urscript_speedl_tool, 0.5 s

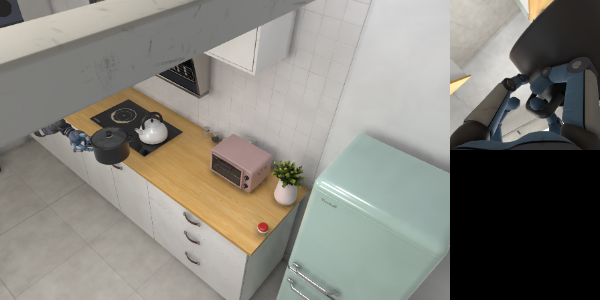R -680 1341 1482, 81 27 -52, 28 -96 -6, 8, tips 0 0 147, 22 0 108, 0 24 108, -23 0 108. Base. Camera 1680, 4 66 75, 100 -6 0

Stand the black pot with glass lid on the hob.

speedl(in_tool([0.222, 0.003, -0.060, -0.07, 0.50, -0.10]), a=5)
rq_move(255)
set_thumb([0.000, 0.000, 0.000])
set_index([0.003, 0.000, -0.001])
set_middle([0.000, 0.000, 0.000])
set_ring([0.000, 0.000, 0.000])
set_base([0.000, 0.000, 0.000])
